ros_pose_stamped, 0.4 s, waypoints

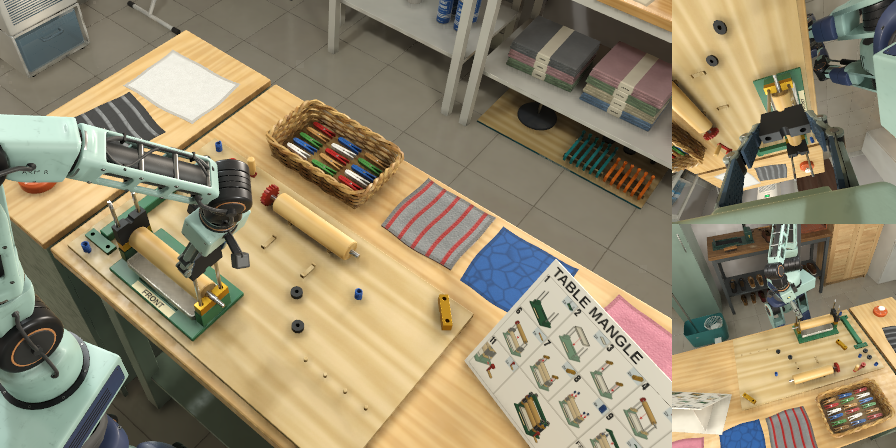R 314 -159 240, 11 34 -93, -95 33 1, 75. Base. Camera -270 -619 1253, 58 20 -79, 37 -93 3
pose: {position: {x: 0.3142, y: -0.1594, z: 0.2396}, orientation: {x: -0.571, y: 0.801, z: 0.109, w: 0.146}}
gripper: {position: 0.0749}
base: {forward: 0.0000, left: 0.0000, turn_left: 0.000}

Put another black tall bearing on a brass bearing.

pose: {position: {x: 0.3142, y: -0.1593, z: 0.1866}, orientation: {x: -0.571, y: 0.800, z: 0.110, w: 0.150}}
gripper: {position: 0.0661}
